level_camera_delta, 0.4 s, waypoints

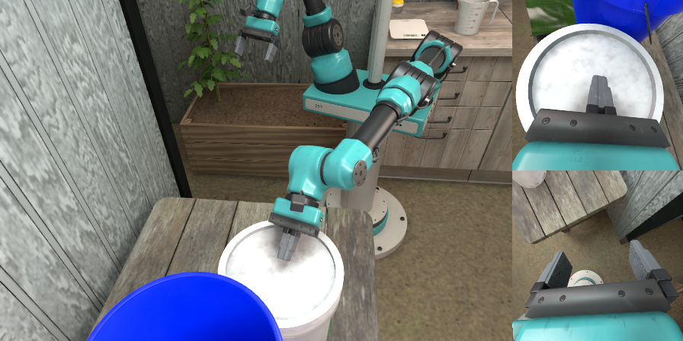R -51 509 1109, -36 75 -55, -88 -8 47, 94. L 4 631 450, -37 56 -75, -90 0 44, 0. Camera 898, -6 67 74, 100 9 0

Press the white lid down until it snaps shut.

R500500500 L500509499
